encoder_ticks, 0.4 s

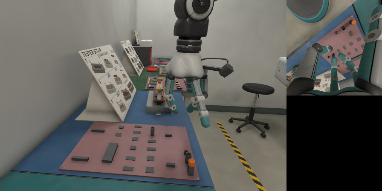R joints -34 21 119 -2 39 18, 439 255 133, 2 -1 -100, 95 31 1, 25, tips 0 -21 147, 113 -36 129, 12 16 146, -12 16 147, -113 -37 129. Torso joints 694. Camera 358 720 322, 37 -87 -32, -92 -40 2
1657,2291,3401,2028,2495,2248,25,0,-21,147,113,-36,129,12,16,146,-12,16,147,-113,-37,129,694

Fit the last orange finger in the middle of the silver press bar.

1537,2363,3367,2048,2459,2354,25,0,-21,147,113,-36,129,12,16,146,-12,16,147,-112,-37,130,694
